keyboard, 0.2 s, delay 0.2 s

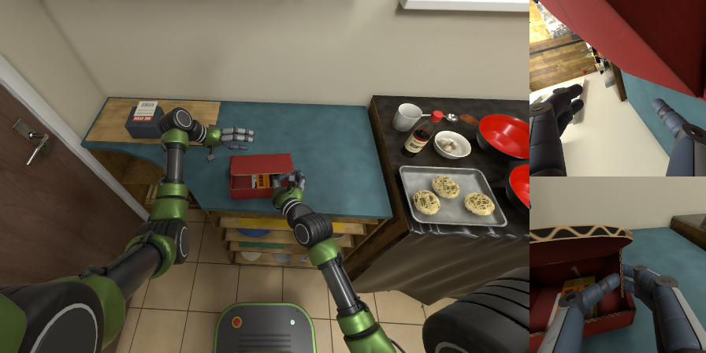R 81 669 438, 14 33 93, 99 -5 -13, 0, tips 0 -4 141, 12 11 146, -12 10 145. L -60 643 548, 97 25 2, -24 91 35, 97, tips 0 58 145, 12 -56 147, -12 -56 147. Base. Head 0 57. Camera 778, 0 84 54, 100 0 0

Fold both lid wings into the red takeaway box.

L> d1 f1
